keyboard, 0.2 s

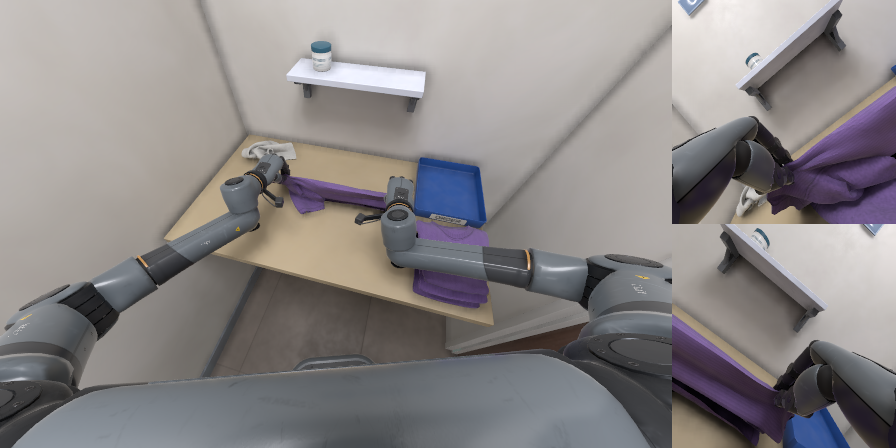R 168 515 467, 13 84 53, 23 -55 81, 0, tips 15 39 124, 24 51 125, 6 53 126, -13 48 121. L -167 516 559, 14 84 53, -23 55 -81, 0, tips 15 -37 124, 24 -53 126, 6 -53 126, -13 -48 121. Base. Head -4 55. Camera 629, 0 82 58, 100 0 0

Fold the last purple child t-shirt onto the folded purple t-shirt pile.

R> a2 f12 s6 L> a2 f11 s6
